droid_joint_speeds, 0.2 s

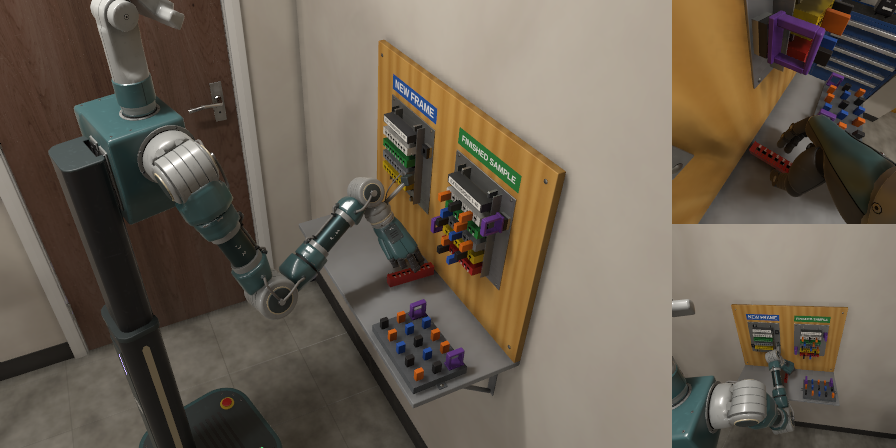R joints 14 16 -1 105 -14 -103 103, 528 -322 973, 41 11 -91, -15 -97 -19, 33, tips 15 22 124, 23 71 126, 6 70 125, -10 41 66, -21 39 60. Torso joints 845. Base. Camera -281 -1131 1974, 46 64 -62, 80 -60 -3

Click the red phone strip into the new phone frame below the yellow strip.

[0.04, -0.05, 0.13, -0.10, 0.11, -0.03, 0.01, 0.65, 0.000, 0.000, 0.000, 0.000, 0.000, 0.000, 0.000, 0.000, 0.000, 0.000, 0.000, 0.000, 0.000, 0.000, 0.000, 0.000, 0.000, 0.000, 0.00]
